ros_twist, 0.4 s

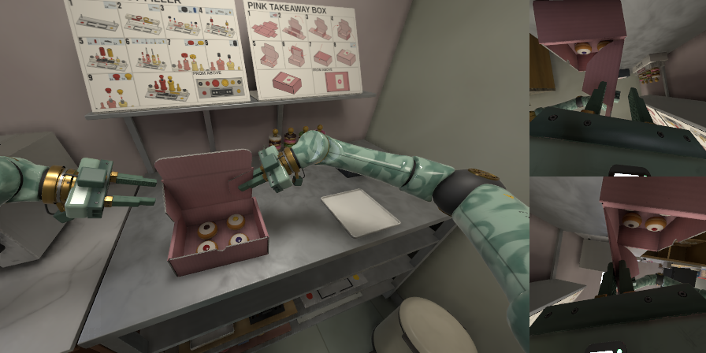R 571 -88 154, 18 87 -46, -93 0 -36, 7. L 575 128 181, 16 -87 -47, 93 -2 36, 40. Base. Head -18 35. Camera 196 -26 444, 78 -25 -57, -31 -95 0

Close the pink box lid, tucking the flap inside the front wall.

right_twist: {linear: {x: -0.015, y: -0.002, z: -0.028}, angular: {x: 0.01, y: -0.62, z: 0.04}}
right_gripper: {position: 0.000}
left_twist: {linear: {x: 0.005, y: -0.042, z: 0.062}, angular: {x: 0.32, y: -0.44, z: -0.18}}
left_gripper: {position: 0.000}
cmd_vel: {linear: {x: 0.000, y: 0.000}, angular: {z: 0.000}}
head: {pan: 0.00, tilt: 0.00}
